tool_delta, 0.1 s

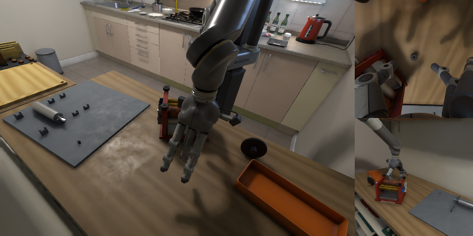R 78 396 347, 0 100 0, -47 0 -88, 88, tips 0 -55 176, 30 125 157, 0 55 178, -30 125 157. Base. Camera 480, 4 65 76, 100 -7 0

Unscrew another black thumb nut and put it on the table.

R500500500500500500548t500471500i500500500m500527500r500500500 B500500500
